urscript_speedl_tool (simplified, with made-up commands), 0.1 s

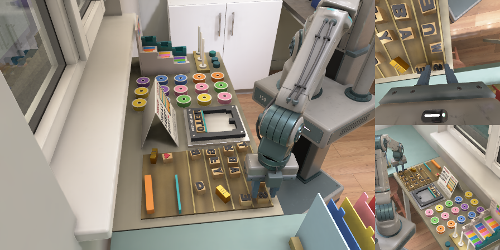R 181 598 429, 0 100 0, 100 0 1, 35. Base. Camera 633, -1 65 76, 100 2 0

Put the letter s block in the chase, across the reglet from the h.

speedl(in_tool([-0.007, -0.002, 0.016, 0.00, 0.00, 0.00]), a=5)
rq_move(174)
set_base([0.000, 0.000, 0.00])
